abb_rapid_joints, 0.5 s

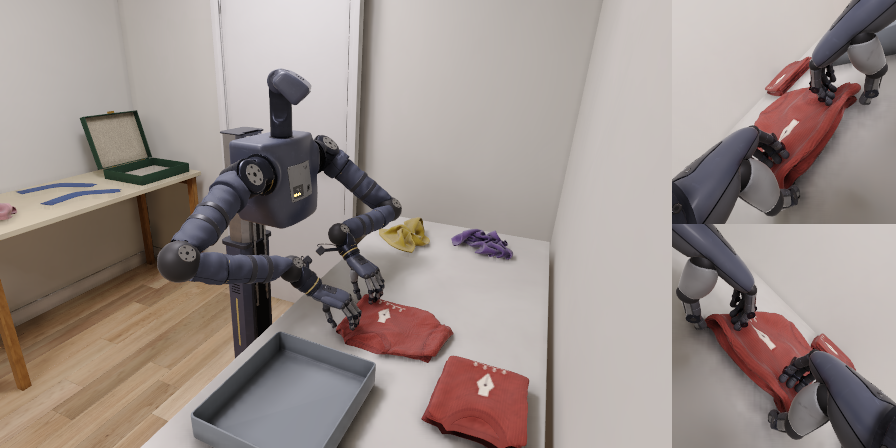R joints 29 71 -76 134 -5 -47 74, 390 -201 30, 21 8 -98, 91 35 22, 40, tips 15 19 124, 21 75 125, 4 74 125, -12 74 122, -28 77 109. L joints 50 21 -98 121 -2 -86 84, 387 -44 29, 20 -7 -98, -92 33 -22, 40, tips 15 -19 124, 21 -75 125, 4 -74 125, -13 -75 122, -27 -76 109. Torso joints 706. Base. Camera 858 -1148 742, -43 82 -36, 88 47 2
T_ROB_R: MoveAbsJ [29.1,71.3,-75.5,134.4,-4.8,-46.6,73.7], vmax, fine, tool0;
T_ROB_R: g_MoveTo 40.4;
T_ROB_R: Set_thumb [14.8,19.0,124.3];
T_ROB_R: Set_index [20.9,74.7,125.3];
T_ROB_R: Set_middle [4.2,74.1,125.1];
T_ROB_R: Set_ring [-12.5,74.5,122.0];
T_ROB_R: Set_little [-27.8,76.8,109.3];
T_ROB_L: MoveAbsJ [49.9,20.9,-97.8,121.5,-2.5,-85.8,84.0], vmax, fine, tool0;
T_ROB_L: g_MoveTo 40.2;
T_ROB_L: Set_thumb [15.1,-19.3,124.0];
T_ROB_L: Set_index [20.9,-74.6,125.4];
T_ROB_L: Set_middle [4.0,-74.4,125.1];
T_ROB_L: Set_ring [-12.8,-75.0,121.8];
T_ROB_L: Set_little [-27.4,-76.5,109.2];
Set_torso [706.1];
Set_base [0.0,0.0,0.0];

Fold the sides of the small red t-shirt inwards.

T_ROB_R: MoveAbsJ [42.4,79.2,-72.9,140.9,26.5,-48.6,56.0], vmax, fine, tool0;
T_ROB_R: g_MoveTo 33.7;
T_ROB_R: Set_thumb [15.3,24.6,123.8];
T_ROB_R: Set_index [20.9,71.2,125.3];
T_ROB_R: Set_middle [4.2,71.5,125.0];
T_ROB_R: Set_ring [-12.5,71.5,122.0];
T_ROB_R: Set_little [-27.8,73.8,109.3];
T_ROB_L: MoveAbsJ [56.2,21.0,-91.8,126.4,15.3,-87.5,76.3], vmax, fine, tool0;
T_ROB_L: g_MoveTo 33.8;
T_ROB_L: Set_thumb [15.2,-24.4,124.0];
T_ROB_L: Set_index [20.9,-71.1,125.4];
T_ROB_L: Set_middle [3.9,-71.8,125.1];
T_ROB_L: Set_ring [-12.8,-72.0,121.8];
T_ROB_L: Set_little [-27.4,-73.5,109.2];
Set_base [-0.1,0.0,0.0];
